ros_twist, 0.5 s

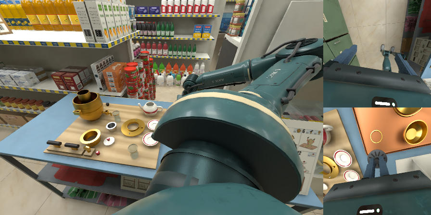R 180 -583 947, 6 -17 -98, -95 -31 0, 13. L 452 369 1133, 0 0 -100, 0 -100 0, 110. Base. Head -63 38. Camera 69 -77 1386, 36 -70 -62, -89 -46 0

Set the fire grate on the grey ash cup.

right_twist: {linear: {x: -0.108, y: -0.254, z: -0.013}, angular: {x: 0.00, y: 0.01, z: 0.00}}
right_gripper: {position: 0.008}
left_twist: {linear: {x: 0.000, y: 0.000, z: 0.000}, angular: {x: 0.00, y: 0.00, z: 0.00}}
left_gripper: {position: 0.110}
cmd_vel: {linear: {x: 0.000, y: 0.000}, angular: {z: 0.000}}
head: {pan: 0.00, tilt: 0.00}
